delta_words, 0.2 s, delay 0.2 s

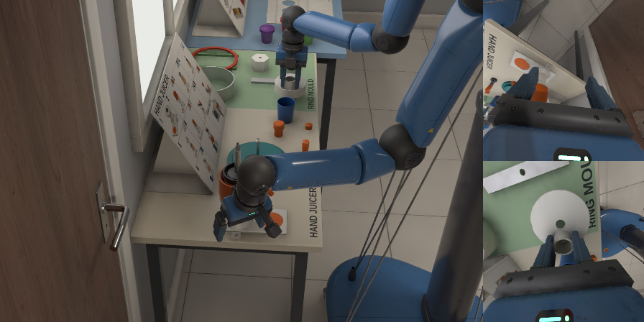R 161 1123 1801, 0 100 0, 99 0 -16, 34. L 1 1040 1062, -15 94 31, -90 0 -44, 92. Base. Camera 1984, 0 63 78, 100 -1 0

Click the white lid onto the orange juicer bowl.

R left 40 up 58 near 57 cw 8 close 34 L right 0 B500500500
